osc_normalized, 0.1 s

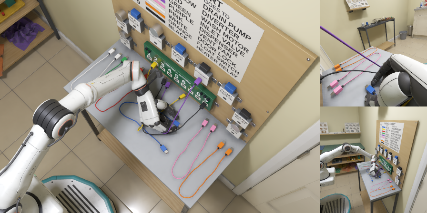R 742 -156 20, 42 -57 -71, -82 -57 -2, 14, tips 21 41 177, 21 91 178, 8 62 106, -14 57 94, -30 55 85. Base. Camera 362 -459 1368, 27 27 -92, 69 -72 -1

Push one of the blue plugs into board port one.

[0.000, 0.000, 0.000, 0.000, 0.000, 0.000, 0.88, -0.001, 0.015, 0.000, 0.003, -0.016, 0.000, 0.000, 0.000, 0.000, 0.000, 0.000, 0.000, 0.000, 0.000, 0.000, 0.000, 0.000, 0.000]
